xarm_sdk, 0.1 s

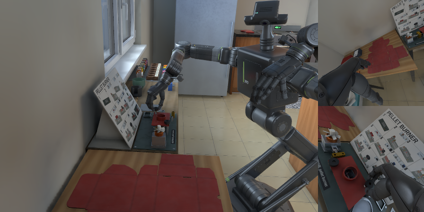R 542 -146 95, 1 1 -100, 99 17 1, 19, tips 15 29 124, 24 64 126, 6 62 124, -10 43 56, -22 42 51. L 328 429 333, 0 0 -100, -100 0 0, 96, tips 15 12 123, 21 -106 124, 4 -106 125, -13 -107 122, -28 -104 102. Base. Camera 922 1155 630, -27 -89 -36, -96 28 2
right.set_servo_cartesian([542.1, -145.8, 94.8, 179.6, -0.6, 99.9])
right.set_gripper_position(168)
right.move_thumb(15.2, 29.4, 124.1)
right.move_index(24.1, 64.3, 125.6)
right.move_middle(5.6, 62.5, 124.3)
right.move_ring(-10.4, 42.7, 56.0)
right.move_little(-21.8, 41.9, 50.6)
left.set_servo_cartesian([328.0, 428.8, 333.2, 179.9, -0.1, -90.0])
left.set_gripper_position(850)
left.move_thumb(15.0, 12.0, 123.1)
left.move_index(21.1, -105.6, 124.2)
left.move_middle(4.0, -106.2, 125.3)
left.move_ring(-12.6, -106.9, 121.5)
left.move_little(-28.2, -104.4, 102.2)
base.move(0.0, 0.0, 0.0)

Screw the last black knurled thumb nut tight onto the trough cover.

right.set_servo_cartesian([542.3, -146.3, 89.8, 179.5, -0.7, 100.0])
right.set_gripper_position(35)
right.move_thumb(16.4, 43.5, 120.1)
right.move_index(22.1, 55.1, 122.3)
right.move_middle(6.1, 57.0, 121.9)
right.move_ring(-10.2, 42.6, 55.9)
right.move_little(-21.3, 41.7, 51.4)
left.set_servo_cartesian([328.0, 428.6, 333.3, 180.0, -0.1, -90.0])
